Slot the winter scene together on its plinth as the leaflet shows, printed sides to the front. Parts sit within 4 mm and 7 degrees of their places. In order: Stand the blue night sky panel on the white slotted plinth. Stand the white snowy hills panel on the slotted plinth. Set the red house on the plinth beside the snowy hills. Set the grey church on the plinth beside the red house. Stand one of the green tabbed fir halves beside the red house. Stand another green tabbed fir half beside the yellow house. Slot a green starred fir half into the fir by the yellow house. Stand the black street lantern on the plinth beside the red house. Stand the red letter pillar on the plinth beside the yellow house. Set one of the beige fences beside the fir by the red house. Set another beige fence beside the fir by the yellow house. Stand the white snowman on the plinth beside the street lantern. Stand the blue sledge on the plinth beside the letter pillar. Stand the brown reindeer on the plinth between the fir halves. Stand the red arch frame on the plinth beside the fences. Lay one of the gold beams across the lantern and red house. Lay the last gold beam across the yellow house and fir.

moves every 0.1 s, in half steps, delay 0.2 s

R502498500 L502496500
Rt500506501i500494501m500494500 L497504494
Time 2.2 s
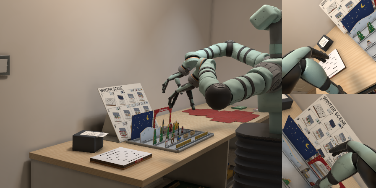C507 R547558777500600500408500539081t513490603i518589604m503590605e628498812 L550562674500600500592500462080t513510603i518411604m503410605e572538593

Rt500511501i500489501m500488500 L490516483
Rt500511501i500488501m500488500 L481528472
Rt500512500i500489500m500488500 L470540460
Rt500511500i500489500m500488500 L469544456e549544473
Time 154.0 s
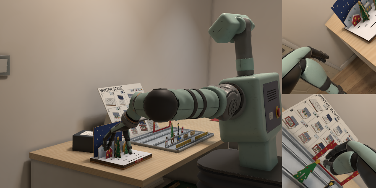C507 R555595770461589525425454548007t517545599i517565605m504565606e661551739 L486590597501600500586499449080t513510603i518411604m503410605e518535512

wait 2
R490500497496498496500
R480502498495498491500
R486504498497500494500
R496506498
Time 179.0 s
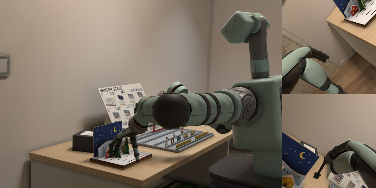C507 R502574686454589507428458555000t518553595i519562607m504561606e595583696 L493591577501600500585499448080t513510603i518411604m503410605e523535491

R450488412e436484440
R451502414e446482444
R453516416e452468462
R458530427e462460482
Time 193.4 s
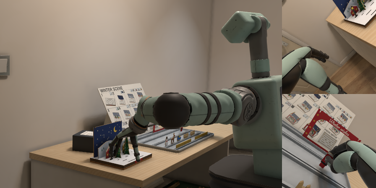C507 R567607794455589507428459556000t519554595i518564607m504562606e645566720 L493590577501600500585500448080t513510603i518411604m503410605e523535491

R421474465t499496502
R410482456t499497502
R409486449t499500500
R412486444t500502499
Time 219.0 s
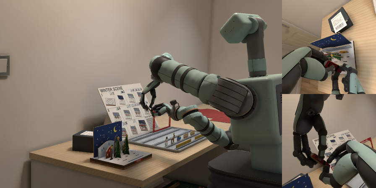C507 R516572690406533513503469595003t515527590i516548592m505538554e610602697 L518565687527596491595475520007t517455600i518436605m503435605e525517620

hold
Lt502492495i500502500m500504500
hold
Lt501494496
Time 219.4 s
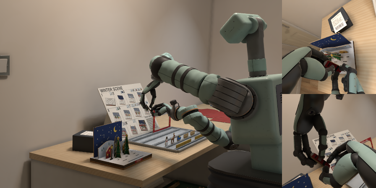C507 R516572690406533513503469595004t515526591i516548591m505538554e610602697 L518565687527596492595475520005t517453599i518436605m504435605e525517620

hold
Lt500497497i500502500
Lt500496496
Li500503499
Lt501497498
Lt500499500i500504499
Lt500497499
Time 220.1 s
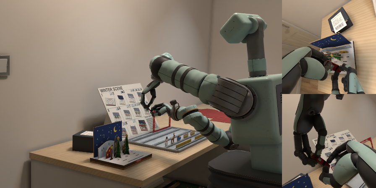C507 R516572690406533513503469595004t515526591i516548591m505538554e610602697 L518565687527596492595475520000t518447594i518438605m503438605e525517620

hold
hold
Rt500502500i500498499
Rt500501500i500499500
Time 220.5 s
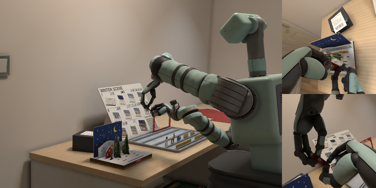C507 R516572690406533513503469595004t515526591i516548591m505538554e610602697 L518565687527596492595475520000t518446594i518438605m503438605e525517620

Rt500499500i500501500
Rt500498500i500502500
Rt500497500i500503500
Rt500496500i500503500
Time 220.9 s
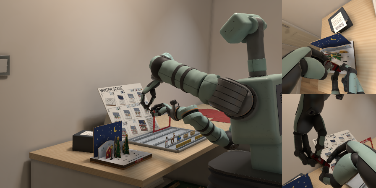C507 R516572690406533513503469595005t515525591i516549592m505538554e610602697 L518565687527596492595475520000t518446594i518438605m503438605e525517620

Rt499492500i499510500m500499503
Rt499494500m500499505
Ri498507500m500499506
Rm500500505
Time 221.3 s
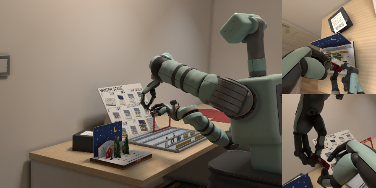C507 R516572690406533513503469595016t514518591i515558592m505537557e610602697 L518565687527596492595475520000t518446594i518438605m503438605e525517620

hold
Rm500500502
R512494497
R531486493
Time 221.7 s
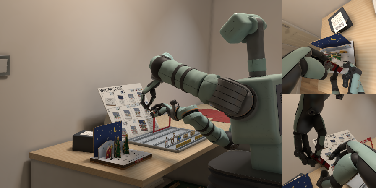C507 R516572690406533513503469595018t514518591i514560592m505537562e610602697 L518565687527596492595475520000t518446594i518438605m503438605e525517620

R549480492
R562476489e530510499
R560476489e526508499
R545480491e521508496
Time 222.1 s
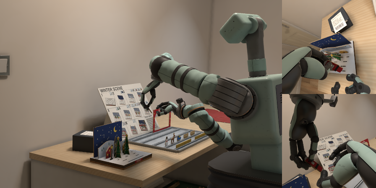C507 R526568688406533513502469595018t514518591i514560592m505536562e615604696 L518565687527596492595475520000t518446594i518438605m503438605e525517620

R527488495e510506497
R510494497
hold
hold
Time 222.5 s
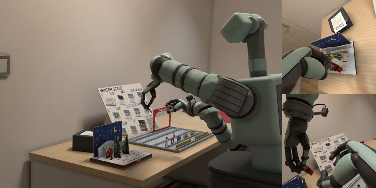C507 R532566687406533513502469595018t514518591i514560592m505536562e618605695 L518565687527596491595475520000t518446594i518438605m503438605e525517620

hold
R500490516503496494500
R500486538504492486500
R502486551506488479500e512476550
R506490553507484473500e518468558
